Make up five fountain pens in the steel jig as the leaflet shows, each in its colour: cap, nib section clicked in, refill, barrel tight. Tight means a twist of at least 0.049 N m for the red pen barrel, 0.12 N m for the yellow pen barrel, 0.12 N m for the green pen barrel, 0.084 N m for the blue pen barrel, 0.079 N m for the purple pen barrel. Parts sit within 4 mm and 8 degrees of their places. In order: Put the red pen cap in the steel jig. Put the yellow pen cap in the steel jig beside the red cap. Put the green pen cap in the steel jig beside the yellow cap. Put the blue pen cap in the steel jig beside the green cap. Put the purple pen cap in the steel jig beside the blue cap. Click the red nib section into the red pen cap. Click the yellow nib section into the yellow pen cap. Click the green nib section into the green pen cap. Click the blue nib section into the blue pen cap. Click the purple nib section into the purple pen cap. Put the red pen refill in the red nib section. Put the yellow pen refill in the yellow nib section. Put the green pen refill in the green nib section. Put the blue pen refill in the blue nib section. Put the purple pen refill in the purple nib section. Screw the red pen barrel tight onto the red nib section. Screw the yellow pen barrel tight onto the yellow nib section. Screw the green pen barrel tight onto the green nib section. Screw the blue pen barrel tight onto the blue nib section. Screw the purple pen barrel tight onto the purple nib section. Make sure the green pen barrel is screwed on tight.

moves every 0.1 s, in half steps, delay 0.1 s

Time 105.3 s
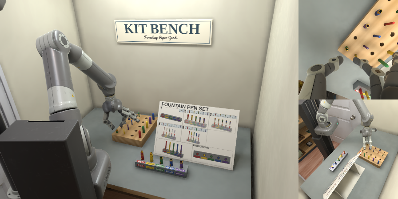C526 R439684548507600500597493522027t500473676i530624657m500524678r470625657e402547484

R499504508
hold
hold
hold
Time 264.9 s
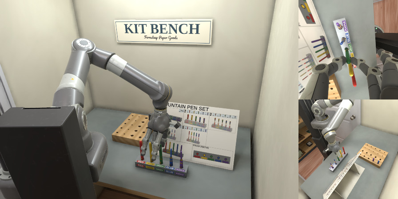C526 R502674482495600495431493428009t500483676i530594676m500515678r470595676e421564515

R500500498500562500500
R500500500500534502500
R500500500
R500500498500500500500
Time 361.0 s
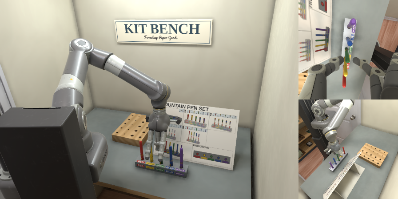C526 R502674482498600493474493404026t500475676i530625657m500524678r470620661e419563514

hold
Rt500501500r500505495
R500500500t500505500m500496500
R500502502
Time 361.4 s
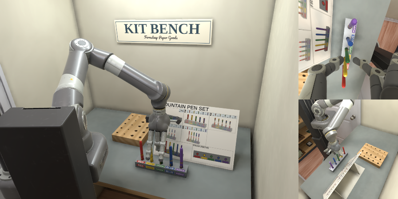C526 R502674482498600493474493404025t500475676i530625657m500524678r470619662e419563514

Rt500505500m500496500
Rt500505500m500496500
R500500500t500505500m500496500
Rt500505500m500496500
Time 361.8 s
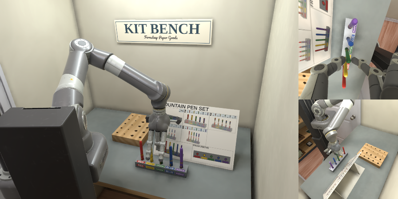C526 R502675483498600493474493404014t500481676i530625657m500518678r470619662e419563514

Rt500501500m500501500
Rt500508496i500498502m500486494r500504497
R500502500500508500500t500517492i500494505m500472487r500500499
R500502500500522500500t500522488i500491508m500465481r500496503
R500502500500538500500t500522489i500492506m500466482r500492506
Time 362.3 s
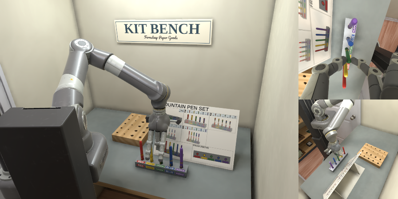C526 R502675483498600493473493404009t500484675i530624658m500517677r470620661e419564515

R500502500500552500500i500492506r500492506
R500500498500550500500i500492506m500466482r500492505
R500500500500536500500i500492505r500492505
R500500500500522500500i500493505r500492505
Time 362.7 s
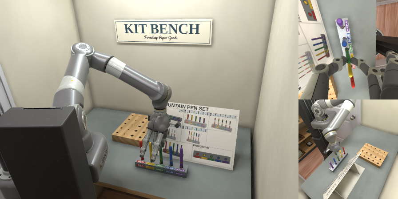C526 R502675482496600494441493419007t500485675i530612667m500516677r470611668e419568516

R500500500500516500500i500495503r500492505
R500500500502510500500i500496502r500492505
Ri500499500r500494503
Ri500498501
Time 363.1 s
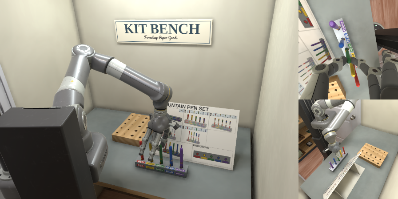C526 R502675482495600495431493428007t500485675i530604673m500516677r470601674e419570517

Ri500496502
Rr500498501
hold
Rt500514494m500477490
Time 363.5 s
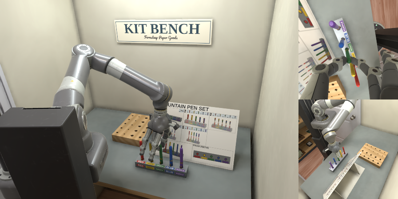C526 R502675482495600495431493428007t500485675i530600674m500516677r470597676e419570517

Rt500503499i500501500m500494498r500501500
Rt500499500i500502499m500500501r500501499
Rm500499500
Rm500499499
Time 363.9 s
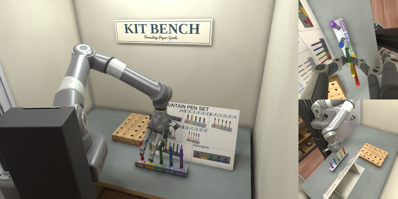C526 R502675482495600495431493428011t500483675i530601674m500518678r470596676e419570517

Rt500501500
Rt500502499m500498499r500501500
Rt500500501i500523484r500528482
R500502500t500502500i500518488m500494499r500523486
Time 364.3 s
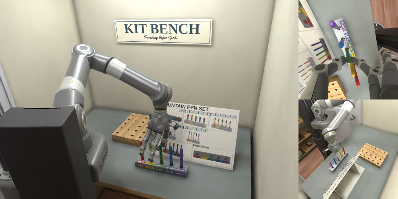C526 R502675483495600495431493428011t500483675i530603673m500518677r470599675e419570517

Ri500507495r500509494
R500502500t500503499r500499500
R500502500500496500500t500504499i500495504r500497502
R500502500500486500500i500494504m500495498r500494504
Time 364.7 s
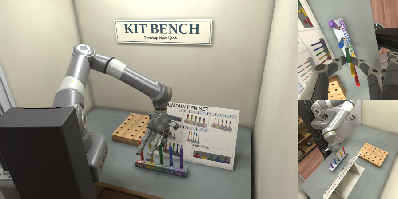C526 R502675482495600495431493428010t500483675i530615665m500517678r470615665e419570517

R500500500500478500500i500494504m500493498r500492505
R500500500500478500500t500505498i500495504m500492497r500492505
R500502500500482500500t500506498i500493504m500490497r500492505
R500502500500490500500t500507497i500494503m500489496r500492505
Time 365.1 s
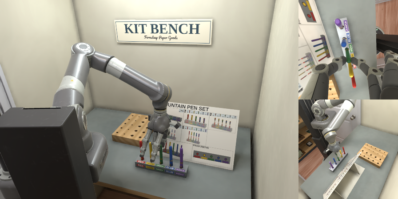C526 R502675482496600495443493418009t500483675i530609669m500516678r470607670e419568516

Ri500497502r500492505
Rt500506498i500495503m500491497r500494503
Rt500503499i500495502m500495498r500497501
Rt500502499i500499500m500497499r500500499
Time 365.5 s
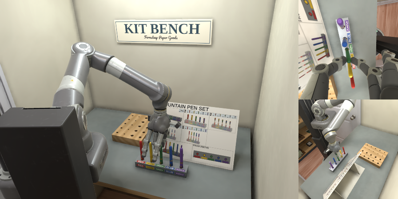C526 R502675482496600495445493417009t500484675i530602674m500516678r470598675e419567516

R500500500t500501500i500504498m500499500r500502499
R500498500t500499500m500501500
Rt500498500m500502500
R500494500t500496500m500503500
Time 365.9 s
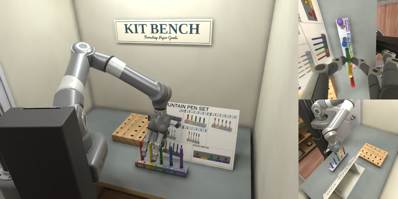C526 R502675482496600495445493417012t500483676i530604672m500518678r470600674e419567516

R500482500t500493500i500503498m500505500r500503498
R500466500t500489500i500511492m500509500r500514492
R500448500t500490500i500513491r500516490
R500434498i500514490r500516489
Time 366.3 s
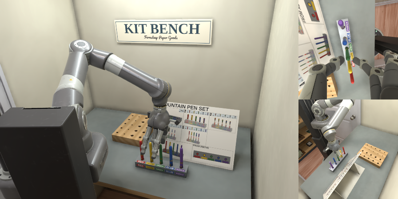C526 R502670483496600495445494417027t500475676i530611668m500525678r470609669e418564515

R500420498i500510492r500512491
R500420500i500506495r500508493
R500440500i500503497r500505496
R500464502i500504496
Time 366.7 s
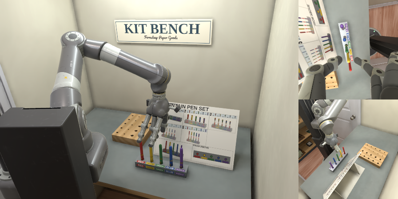C526 R502653482497600495445494417035t500470676i530622660m500528678r470622659e414554510

hold
R500496500i500504496
Ri500503497
R500500500
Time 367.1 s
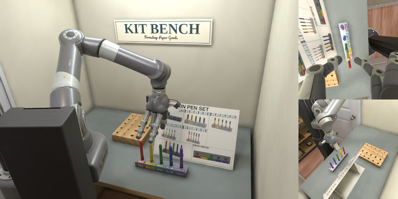C526 R502650482496600495445493417035t500470676i530621660m500528678r470625657e413551508

hold
Ri500503497
hold
hold
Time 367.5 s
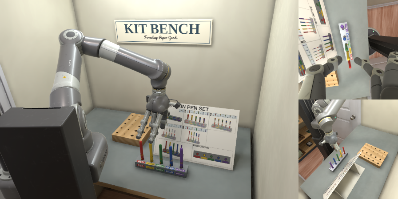C526 R502650482496600495445493417035t500470676i530620661m500528678r470625657e413551508

Ri500503497
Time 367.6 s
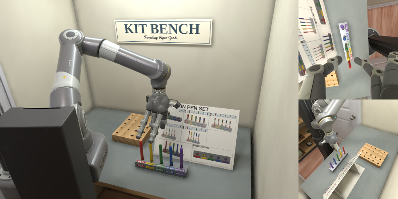C526 R502650482496600495445493417035t500470676i530620661m500528678r470625657e413551508

hold
Ri500503497
Ri500506494
done
